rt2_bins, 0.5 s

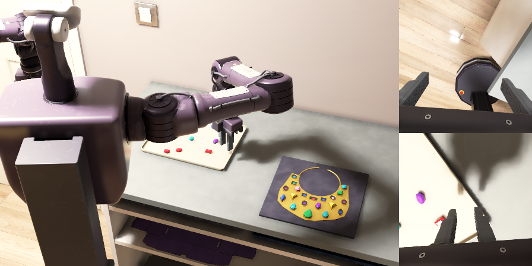R 418 -395 59, 0 0 -100, -80 -60 0, 26. L 477 193 200, 0 0 -100, 0 -100 0, 110. Base. Camera -1090 -348 1320, 78 2 -63, 0 -100 -3

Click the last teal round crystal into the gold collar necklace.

0 183 198 121 128 128 125 195 128 128 128 128 128 128 0 128 128 128
